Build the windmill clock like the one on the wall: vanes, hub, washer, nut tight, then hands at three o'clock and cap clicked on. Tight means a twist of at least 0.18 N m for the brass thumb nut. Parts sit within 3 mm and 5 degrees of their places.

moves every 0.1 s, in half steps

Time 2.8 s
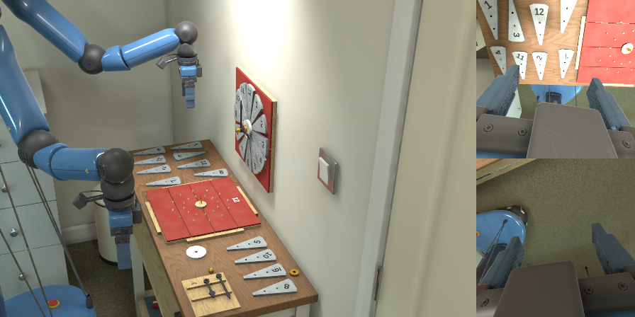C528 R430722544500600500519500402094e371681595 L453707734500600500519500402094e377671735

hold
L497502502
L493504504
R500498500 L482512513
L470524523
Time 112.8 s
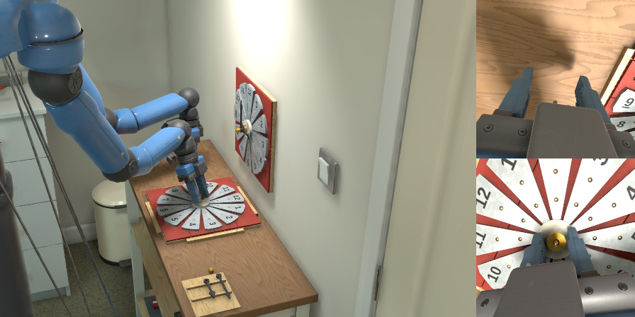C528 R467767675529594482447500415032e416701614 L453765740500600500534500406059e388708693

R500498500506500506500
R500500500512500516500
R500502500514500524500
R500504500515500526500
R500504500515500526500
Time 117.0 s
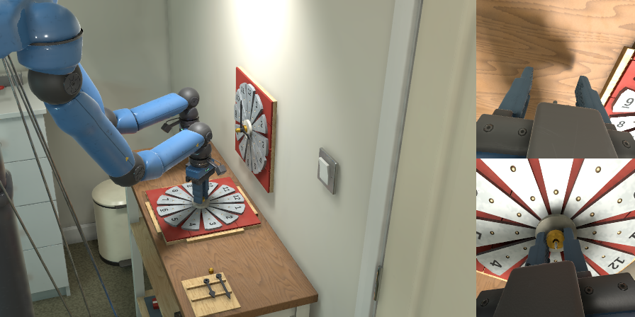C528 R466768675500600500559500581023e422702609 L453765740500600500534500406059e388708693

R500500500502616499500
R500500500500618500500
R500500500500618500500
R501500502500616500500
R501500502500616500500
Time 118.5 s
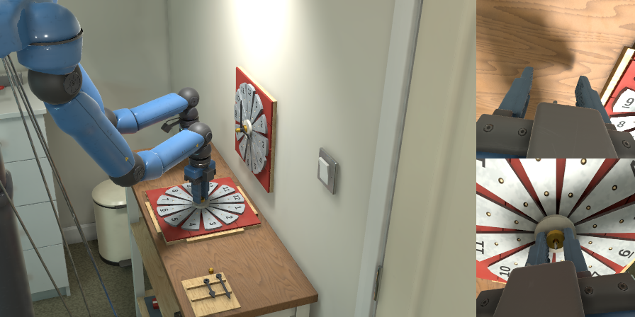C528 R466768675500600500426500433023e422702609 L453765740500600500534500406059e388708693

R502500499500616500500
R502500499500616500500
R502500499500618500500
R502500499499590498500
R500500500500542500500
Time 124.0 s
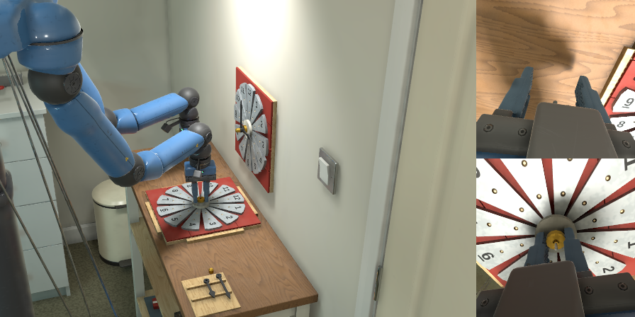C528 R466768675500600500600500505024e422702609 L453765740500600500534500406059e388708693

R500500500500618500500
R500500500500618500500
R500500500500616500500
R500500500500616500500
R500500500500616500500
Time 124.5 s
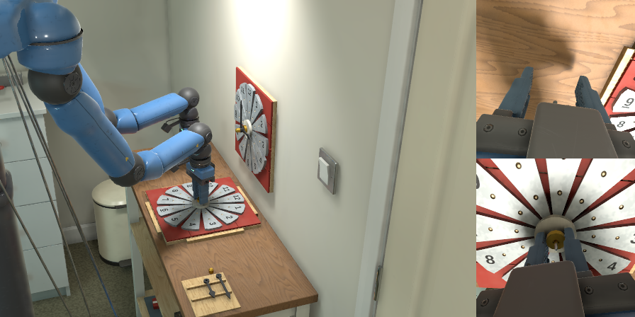C528 R466768675500600500548500412024e422702609 L453765740500600500534500406059e388708693

R500500500500616500500
R500500500500616500500
R500500500500616500500
R500500500500616500500
R500500500500616500500
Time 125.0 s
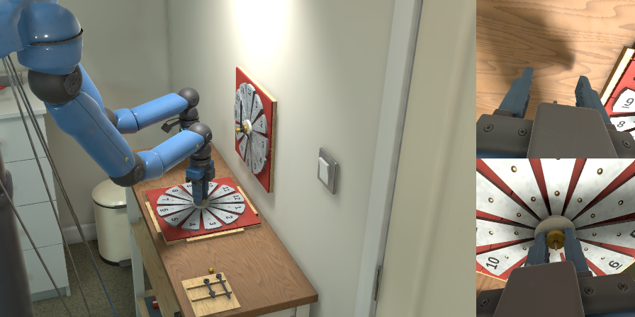C528 R466768675500600500443500418024e422702609 L453765740500600500534500406059e388708693

R500500500500616500500
R500500500500618500500
R500500500500618500500
R500500500500616500500
R500500500500608500500
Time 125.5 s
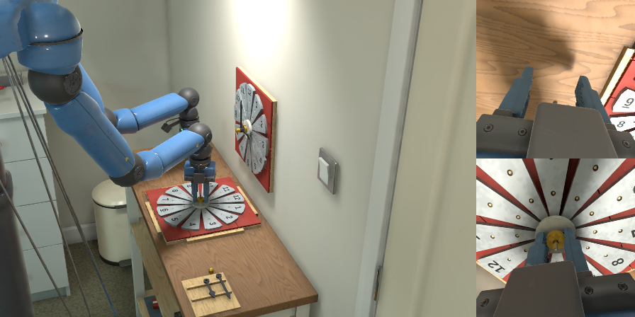C528 R466768675500600500401500515024e422702609 L453765740500600500534500406059e388708693

R500500500500568500500
hold
hold
R500500500500500500500
R500500500500500500510
R500500500500500500508
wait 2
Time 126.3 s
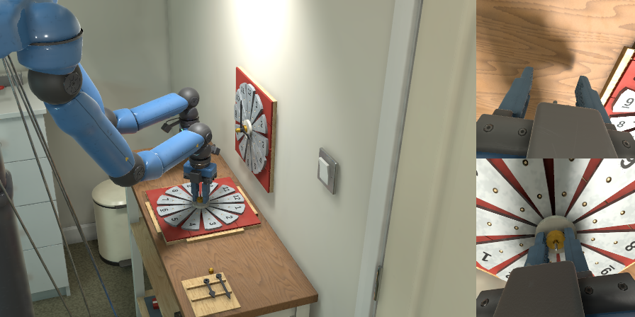C528 R466768675500600500406500534024e422702609 L453765740500600500534500406059e388708693

hold
hold
R500498500500492500500
R500498500500450500500
R500500500500406500500
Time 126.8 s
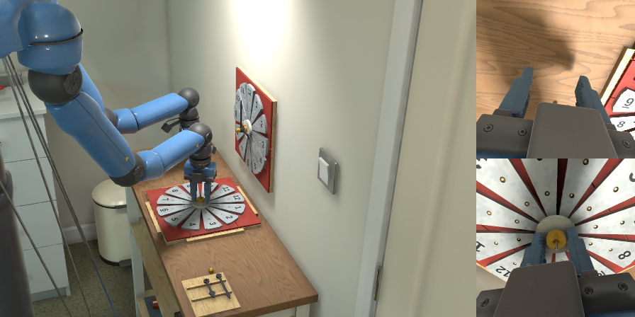C528 R466768675500600500400500508032e422702609 L453765740500600500534500406059e388708693

R500500500500388500500
R500498500500384500500
R500498500500384500500
R499500498500384500500
R499500498500384500500
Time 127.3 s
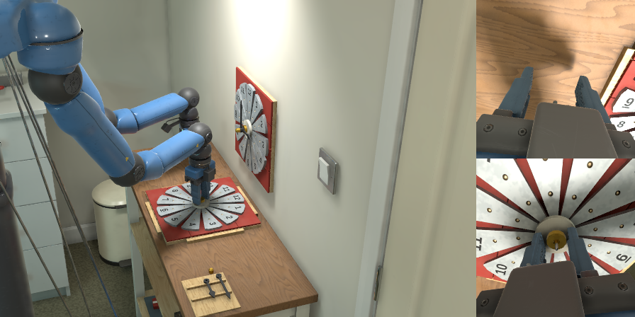C528 R466768675500600500448500414032e422702609 L453765740500600500534500406059e388708693

R500500500500384500500
R500500500500384500500
R500500500500384500500
R500500500500384500500
R500500500500384500500
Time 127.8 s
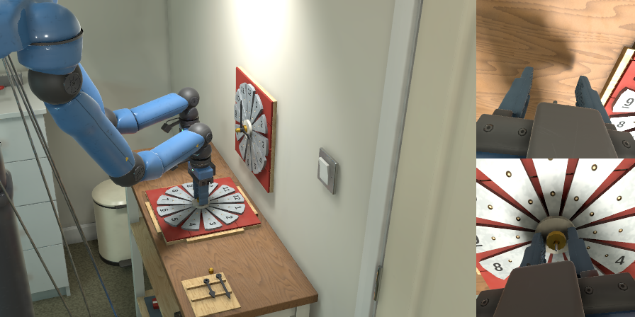C528 R466768675500600500544500410032e422702609 L453765740500600500534500406059e388708693

R499498498500384500500
R499498498500384500500
R500500500500382500500
R500500500499382498500
R500500500499384498500
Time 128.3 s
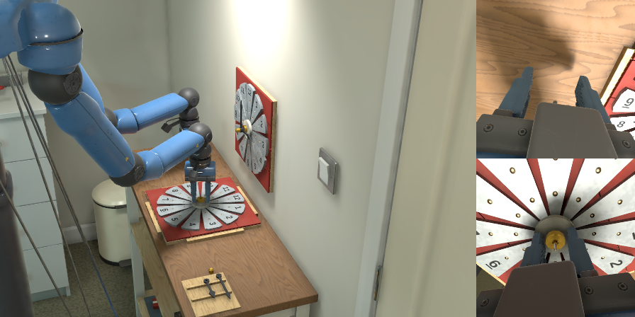C528 R466768675500600500599500512032e422702609 L453765740500600500534500406059e388708693

R500500500500384500500
R500498500500384500500
R499498498500384500500
R499500498500384500500
R500500500500384500500
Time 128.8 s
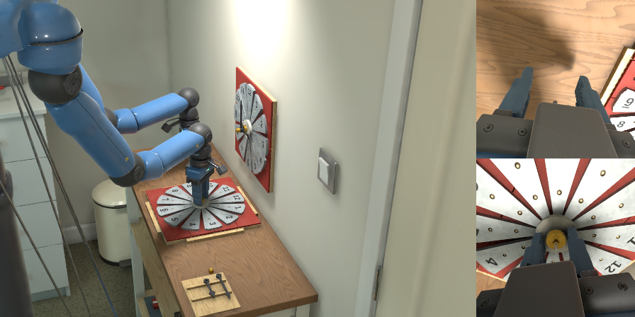C528 R466768675500600500544500590032e422702609 L453765740500600500534500406059e388708693

R500500500500384500500
R500500500500384500500
R500500500500384500500
R500498500500392500481
R500498500500432500500
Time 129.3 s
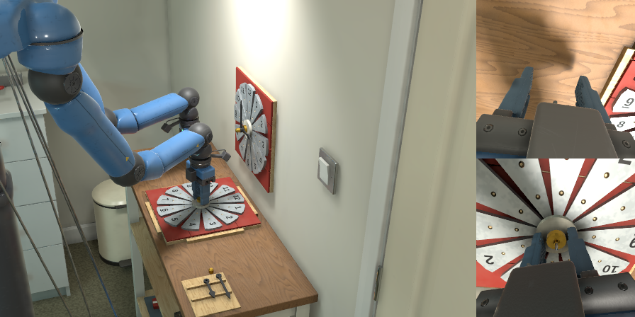C528 R466768675500600500436500577032e422702609 L453765740500600500534500406059e388708693

hold
hold
hold
hold
R499500498500508500500
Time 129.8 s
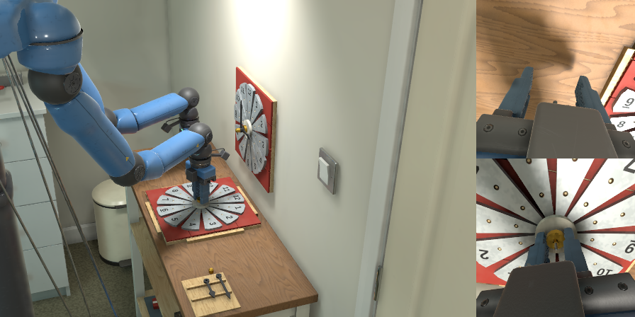C528 R466768675500600500433500574024e422702609 L453765740500600500534500406059e388708693

R499500498500548500500
R499500498500594500500
R500500500500612500500
R500500500500616500500
R498500501500618500500
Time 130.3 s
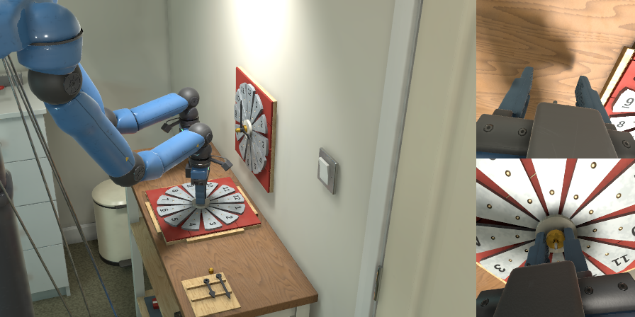C528 R466768675500600500519500598024e422702609 L453765740500600500534500406059e388708693

R498500501500616500500
R498500501500616500500
R498500501500616500500
R498500501500616500500
R500500500500616500500
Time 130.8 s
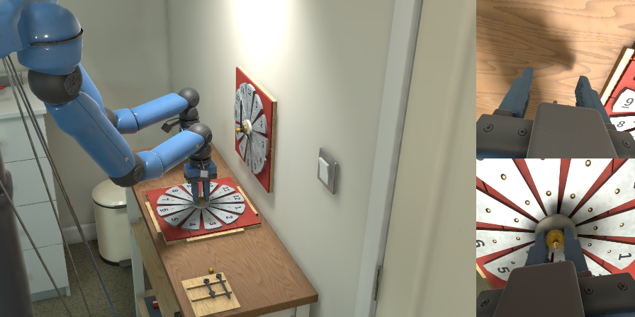C528 R466768675500600500593500537024e422702609 L453765740500600500534500406059e388708693

R501500502500616500500
R501500502500616500500
R501500502500618500500
R501500502500618500500
R501500502500616500500
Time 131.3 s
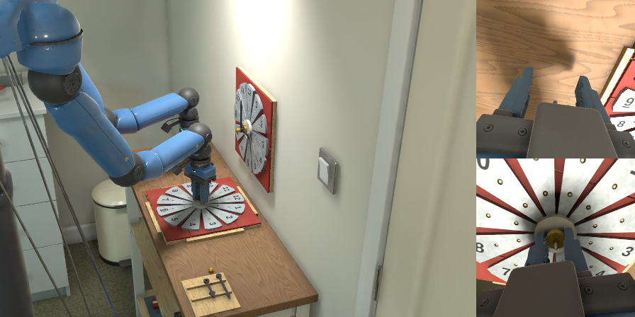C528 R466768675500600500566500425024e422702609 L453765740500600500534500406059e388708693

R501500502502616499500
R501500502502616499500
R501500502500616500500
R503500501500616500500
R503500501500616500500
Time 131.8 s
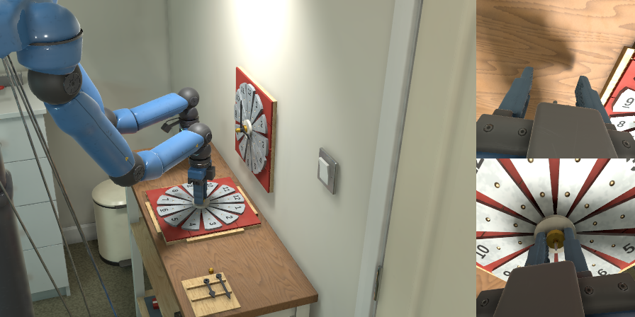C528 R466768675500600500462500407024e422702609 L453765740500600500534500406059e388708693

R502500499500616500500
R502500499500618500500
R502500499500618500500
R502500499500616500500
R502500499500616500500
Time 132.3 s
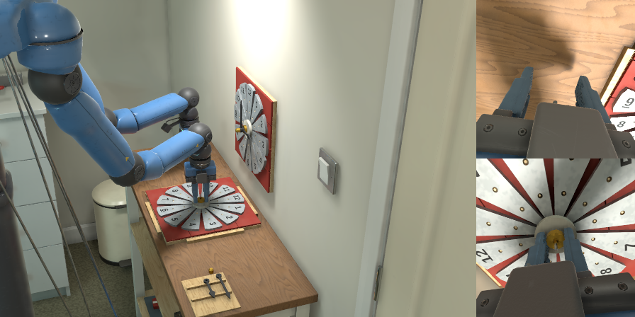C528 R466768675500600500400500493024e422702609 L453765740500600500534500406059e388708693

R500500500500610500500
R500500500500568500500
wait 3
R499500498500500500510
R499500498500500500509
hold
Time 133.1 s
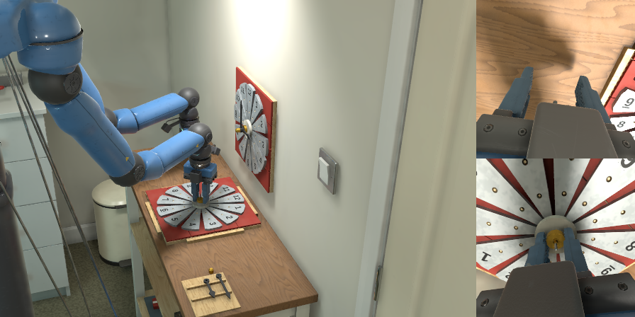C528 R466768675500600500406500534024e422702609 L453765740500600500534500406059e388708693

hold
hold
hold
R500498500500474500500
R500498500500426500500
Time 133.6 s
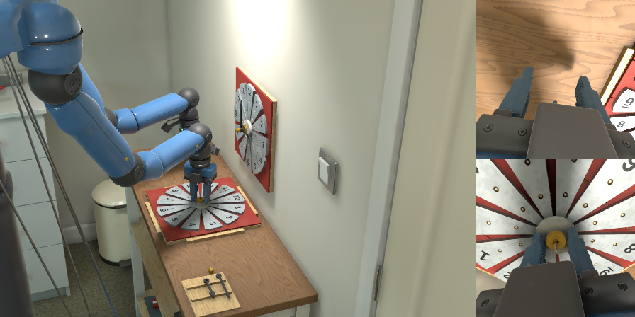C528 R466769675500600500405500531033e422702609 L453765740500600500534500406059e388708693

R500500500500394500500
R500500500500384500500
R500500500500384500500
R500500500500384500500
R500498500500384500500
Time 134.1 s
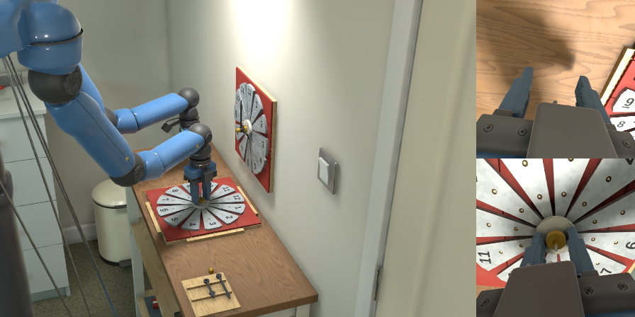C528 R466769675500600500423500436033e422702609 L453765740500600500534500406059e388708693

R500498500500384500500
R500500500500384500500
R500500500500384500500
R500500500500384500500
R500500500500382500500
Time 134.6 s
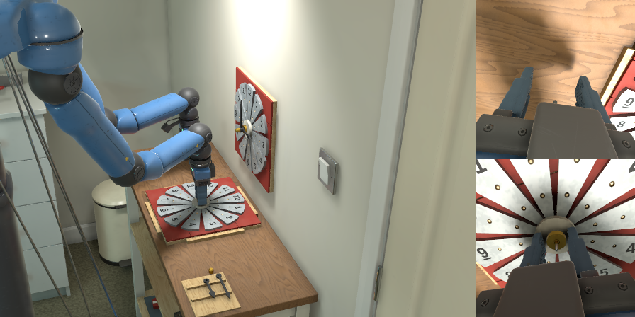C528 R466768675500600500534500406033e422702609 L453765740500600500534500406059e388708693

R499500498500382500500
R499498498500384500500
R500498500500384500500
R500500500500384500500
R500500500499384498500
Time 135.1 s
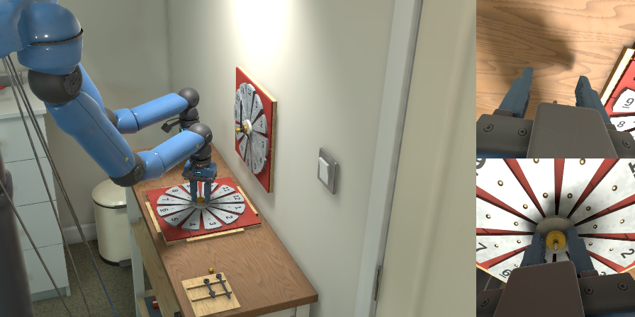C528 R466768675500600500599500490033e422702609 L453765740500600500534500406059e388708693

R500500500499384498500
R500500500500384500500
R500498500500384500500
R500498500500384500500
R499500498500384500500
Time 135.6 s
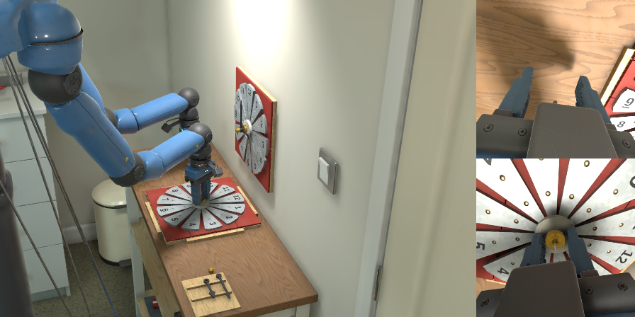C528 R466768675500600500562500578033e422702609 L453765740500600500534500406059e388708693

R499500498500384500500
R500500500500384500500
R500500500500384500500
R500498500500384500500
R500498500500410500481
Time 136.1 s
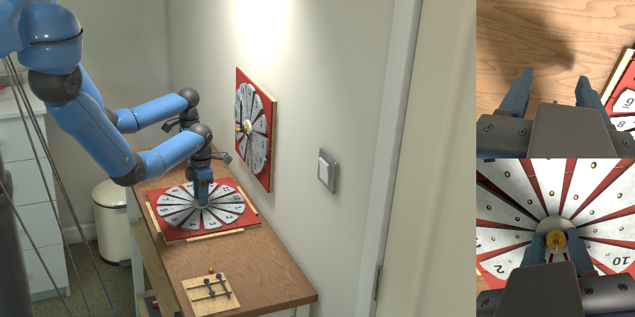C528 R466769675500600500448500585033e422702609 L453765740500600500534500406059e388708693

R500500500502456499500
hold
R499500498500500500500
R500498500
hold
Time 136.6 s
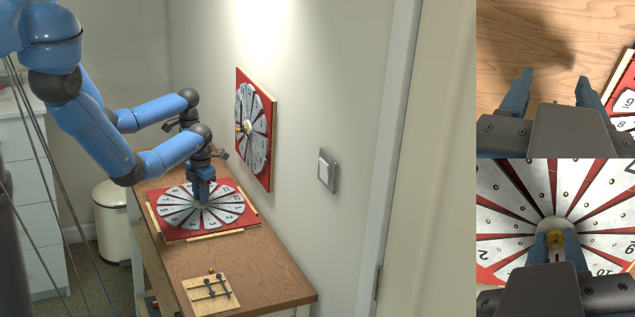C528 R466769675500600500432500574024e422702609 L453765740500600500534500406059e388708693

R500498500500528500500
R500498500500574500500
R500498500500606500500
R500498500500616500500
R500498500500616500500
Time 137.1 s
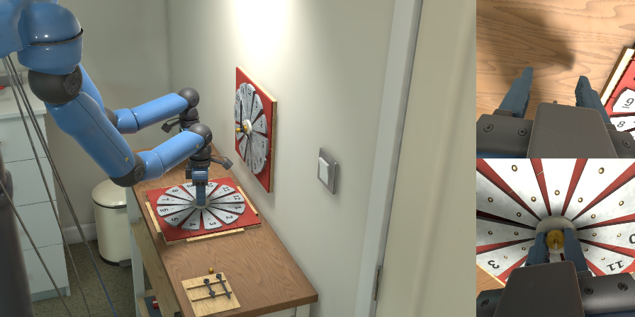C528 R466769675500600500497500600024e422702609 L453765740500600500534500406059e388708693

R498498501500616500500
R498498501500616500500
R498498501500616500500
R498498501500616500500
R498498501500616500500
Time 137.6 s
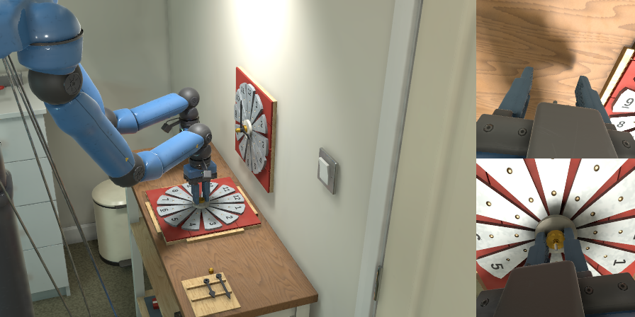C528 R466769675501600500593500537024e422702609 L453765740500600500534500406059e388708693

R500498500501616502500
R501498502501616502500
R501498502500616500500
R501498502500616500500
R501498502500616500500
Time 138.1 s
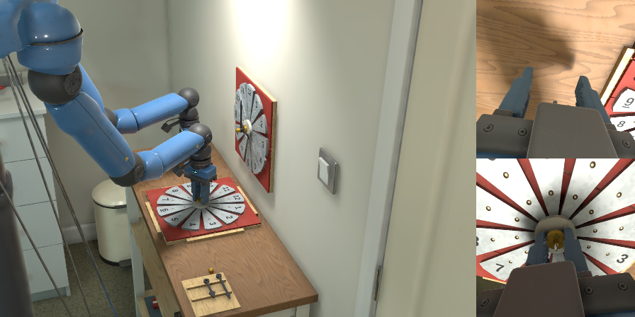C528 R466769675500600500581500442024e422702609 L453765740500600500534500406059e388708693

R501498502502618499500
R501498502502618499500
R501498502500616500500
R500498500500616500500
R500498500500618500500
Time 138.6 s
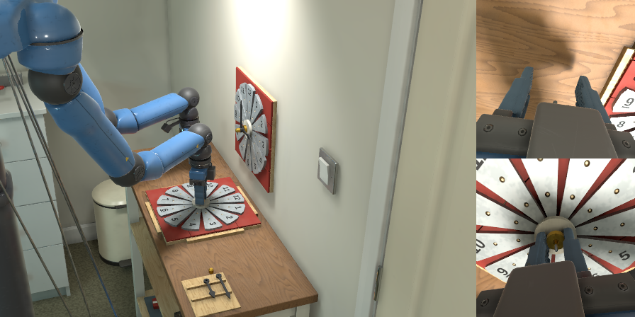C528 R466769675500600500472500404023e422702609 L453765740500600500534500406059e388708693

R500498500500616500500
R500498500500616500500
R500498500500616500500
R500498500500616500500
R500498500500618500500
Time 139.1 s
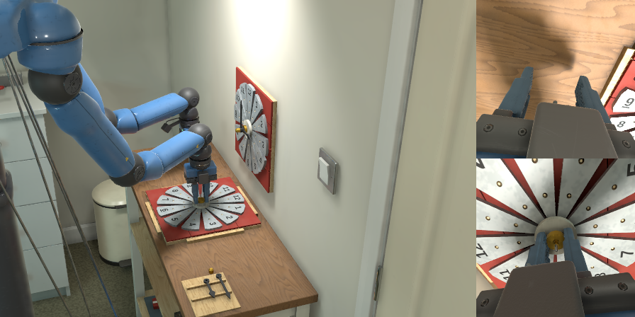C528 R466769675500600500404500472023e422702609 L453765740500600500534500406059e388708693

R500498500500616500500
R500498500500590500500
R500498500500542500500
R500498500500510500500
hold
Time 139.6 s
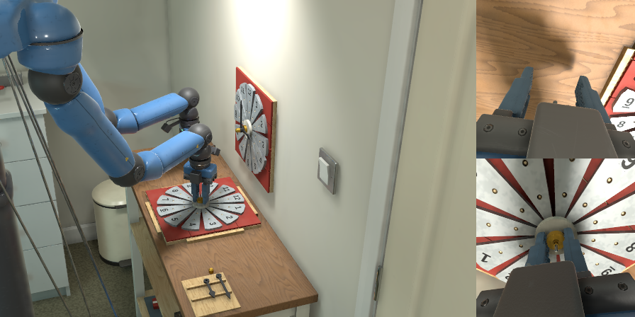C528 R466769675500600500406500534023e422702609 L453765740500600500534500406059e388708693

hold
R500498500500500500510
hold
hold
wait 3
R500500500500474500500
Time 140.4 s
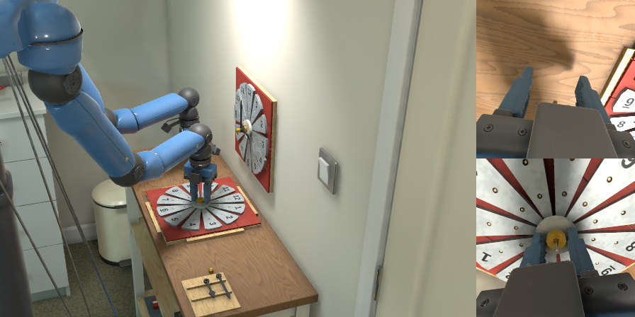C528 R466769675500600500406500534033e422702609 L453765740500600500534500406059e388708693

R500500500500430500500
R500500500500402500500
R500500500500392500500
R500500500500390500500
R500500500500390500500
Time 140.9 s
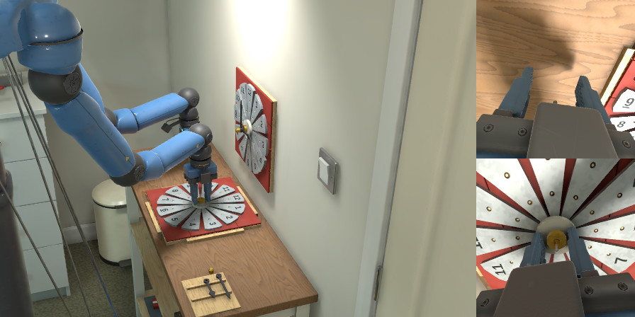C528 R466769675500600500414500449033e422702609 L453765740500600500534500406059e388708693

R500498500500392500500
R499498498500392500500
R499500498500390500500
R498500501500390500500
R498500501500416500481
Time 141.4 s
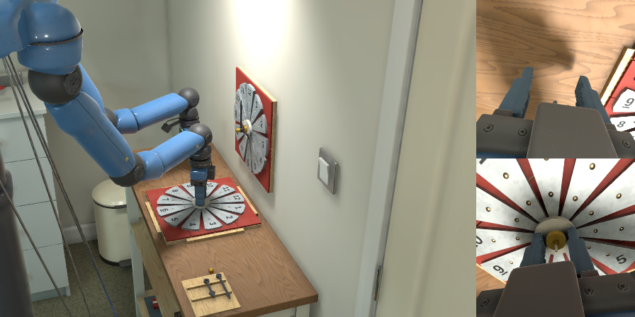C528 R466769675500600500500500400033e422702609 L453765740500600500534500406059e388708693

R500500500500460500500
hold
hold
R500498500
hold
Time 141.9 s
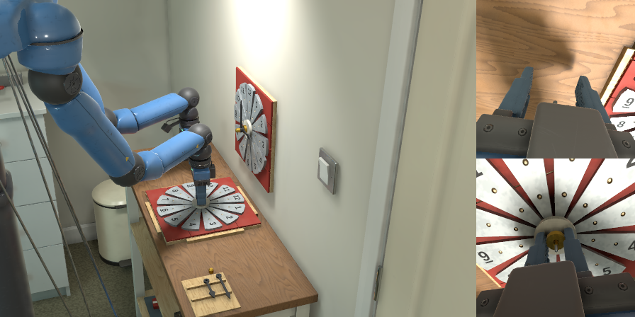C528 R466769675500600500518500402024e422702609 L453765740500600500534500406059e388708693

R500498500500524500500
R500498500500568500500
R500498500500598500500
R500498500500606500500
R500498500500606500500
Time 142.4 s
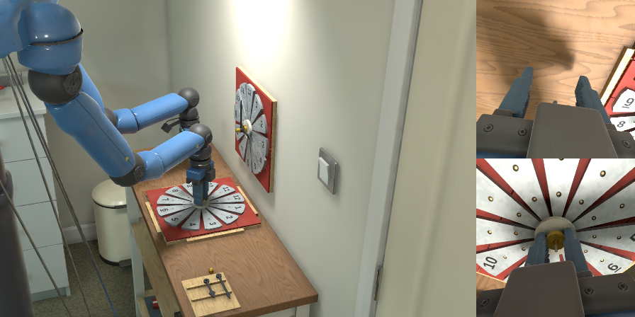C528 R466769675500600500455500411024e422702609 L453765740500600500534500406059e388708693

R500498500500606500500
R500498500500582500500
R500498500500540500500
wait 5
R500496500
hold
hold
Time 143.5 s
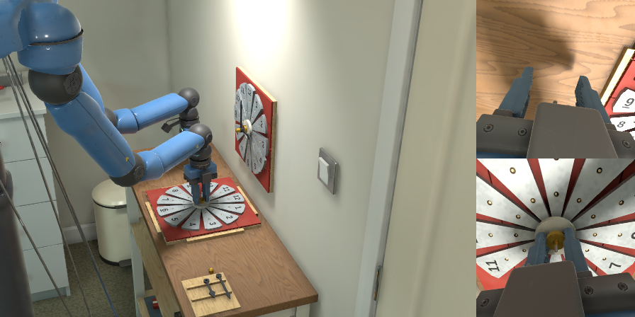C528 R466769675500600500414500450024e422702609 L453765740500600500534500406059e388708693

R500496500500532500500
R500496500500556500500
R500496500500542500500
hold
hold
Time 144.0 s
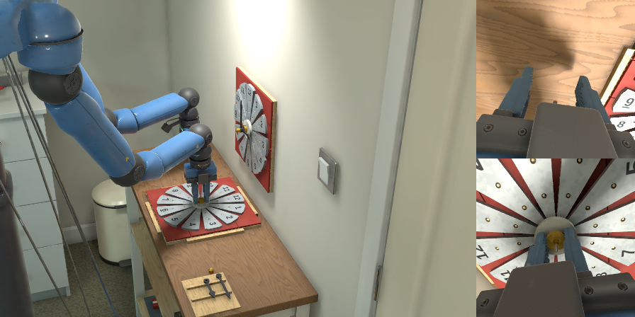C528 R466769675500600500404500474024e422702609 L453765740500600500534500406059e388708693

hold
R500496500500504500510
hold
hold
hold
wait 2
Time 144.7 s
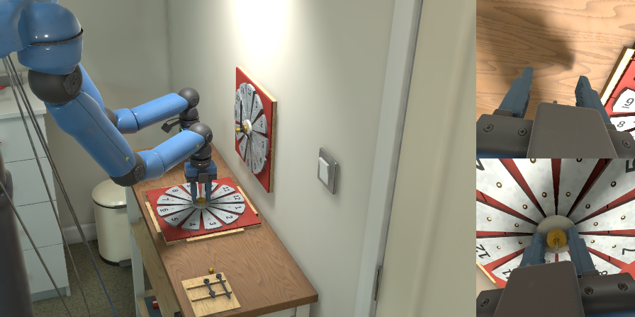C528 R466768675500600500403500475034e422702609 L453765740500600500534500406059e388708693

R499496498
R499488498
R500480496500500500506
R499474491
R501478474
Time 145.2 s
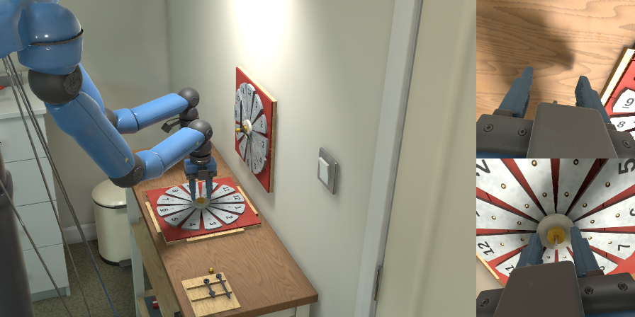C528 R466764674500600500403500475040e421703608 L453765740500600500534500406059e388708693

R505490450500498500500
R507498423
R509500399500498500500
R511500386500496500500
R510500382
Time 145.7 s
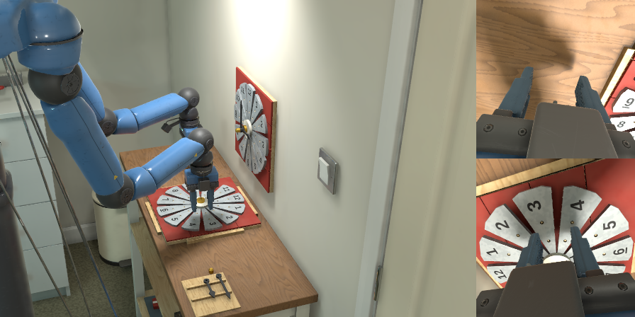C528 R468763652500600501404500473040e415710592 L453765740500600500534500406059e388708693

R510500382499498498500
R510500382497496499500
R510500382498496501500
R512500381
R512502381497496499500
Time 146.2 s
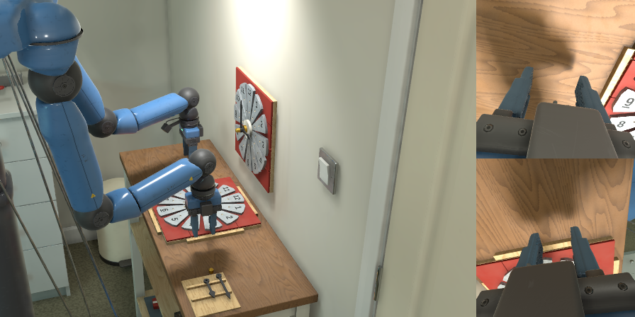C528 R471763622500600501404500471040e405715576 L453765740500600500534500406059e388708693

R512502381
R511500383500498500500
R512500388500496500500
R511504402
R508508425497498499500
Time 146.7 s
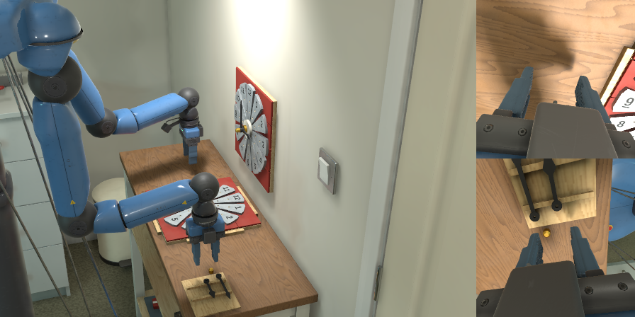C528 R474763588500600501405500468040e397715570 L453765740500600500534500406059e388708693

R507512454
R504518479
R500514493
R501506497
hold
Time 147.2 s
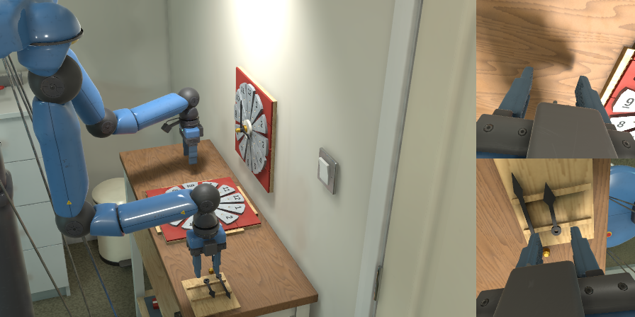C528 R475766581500600500406500467040e396715570 L453765740500600500534500406059e388708693

hold
hold
R500508500500498500484
R500516500
R500528500
R500534500
